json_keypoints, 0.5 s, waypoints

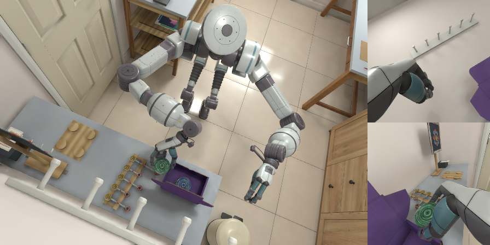R 909 -94 119, 67 10 -73, 15 -99 0, 54, tips 23 7 153, 21 108 155, 9 56 78. L 962 319 291, 84 -22 -49, -47 13 -87, 0, tips 20 -50 153, 30 -65 155, 6 -64 154. Base. Camera 1173 -42 1285, -41 -1 -91, -29 95 12
{"right": {"points": [828.1, -105.8, 207.1, 903.3, -57.1, 119.1, 914.3, -130.2, 119.0], "thumb": [23.3, 7.5, 152.9], "index": [21.1, 107.6, 154.5], "middle": [8.9, 55.9, 78.3]}, "left": {"points": [860.9, 344.7, 350.0, 957.5, 320.0, 282.4, 967.0, 317.5, 299.8], "thumb": [20.3, -50.4, 152.6], "index": [30.2, -64.7, 154.8], "middle": [5.5, -63.9, 153.6]}, "base": [0.0, 0.0, 0.000]}

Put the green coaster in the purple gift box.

{"right": {"points": [838.9, 14.1, 200.4, 912.9, 57.4, 111.4, 923.2, -0.6, 111.3], "thumb": [23.1, 15.9, 152.9], "index": [21.7, 100.0, 154.7], "middle": [8.9, 56.0, 78.2]}, "left": {"points": [861.2, 344.6, 350.1, 957.7, 319.9, 282.5, 967.2, 317.3, 299.9], "thumb": [21.2, -51.5, 151.7], "index": [29.9, -62.4, 153.7], "middle": [5.6, -63.2, 153.7]}, "base": [0.1, 0.0, 0.000]}
